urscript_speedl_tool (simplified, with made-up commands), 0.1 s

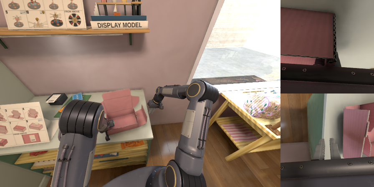R 90 645 515, -31 95 -9, -91 -32 -27, 12. L -261 682 415, -16 84 52, -96 1 -30, 10. Base. Head -18 40. Camera 708, 0 64 76, 100 0 0

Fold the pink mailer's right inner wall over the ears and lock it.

right: speedl(in_tool([-0.004, 0.097, 0.085, -0.62, 0.00, 0.00]), a=5)
right: rq_move(228)
left: speedl(in_tool([0.001, 0.003, 0.001, 0.00, 0.00, 0.00]), a=5)
left: rq_move(233)
set_base([0.000, 0.000, 0.00])
set_head([0.00, 0.00])
